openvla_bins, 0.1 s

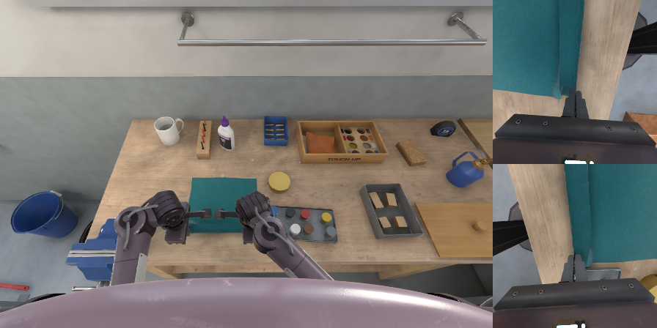R 15 217 712, 0 54 84, 0 -84 54, 2. L -194 219 712, 0 54 84, 0 84 -54, 1. Base. Head 0 56. Camera 739, 0 -56 -83

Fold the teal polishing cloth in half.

128 123 125 128 128 128 0 128 124 124 128 128 128 0 128 128 128 128 128
